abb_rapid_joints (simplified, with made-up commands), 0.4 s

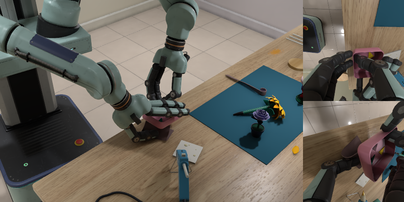R joints -10 76 26 53 -39 52 -63, 749 190 9, 12 50 -86, 14 85 52, 93, tips 0 5 166, 15 122 159, -15 121 160. L joints -8 42 -27 87 8 58 151, 676 263 62, 11 -32 -94, 97 25 3, 0, tips 0 10 176, 15 -11 178, -15 -11 178. Torso joints 402. Camera 1375 -238 745, -65 43 -62, 55 84 1
T_ROB_R: MoveAbsJ [-10.4,76.1,26.3,53.1,-38.9,52.3,-63.1], v10, fine, tool0;
T_ROB_R: g_MoveTo 93.5;
T_ROB_R: Set_thumb [0.0,5.2,165.6];
T_ROB_R: Set_index [15.2,121.6,159.1];
T_ROB_R: Set_middle [-15.2,120.8,160.5];
T_ROB_L: MoveAbsJ [-7.7,42.3,-26.8,87.1,8.5,57.8,150.5], v10, fine, tool0;
T_ROB_L: g_MoveTo 0.0;
T_ROB_L: Set_thumb [0.0,10.4,176.5];
T_ROB_L: Set_index [15.2,-10.7,177.9];
T_ROB_L: Set_middle [-15.2,-10.8,178.3];
Set_torso [401.8];

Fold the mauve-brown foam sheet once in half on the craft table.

T_ROB_R: MoveAbsJ [-9.8,76.7,26.5,51.2,-39.0,53.8,-65.0], v30, fine, tool0;
T_ROB_R: g_MoveTo 94.4;
T_ROB_R: Set_thumb [0.0,4.0,166.7];
T_ROB_R: Set_index [15.2,121.7,159.0];
T_ROB_R: Set_middle [-15.2,125.5,155.8];
T_ROB_L: MoveAbsJ [-8.3,43.2,-27.3,87.4,8.5,56.3,151.4], v30, fine, tool0;
T_ROB_L: Set_thumb [0.0,3.5,173.3];
T_ROB_L: Set_index [15.2,-5.0,176.0];
T_ROB_L: Set_middle [-15.2,-4.4,175.5];
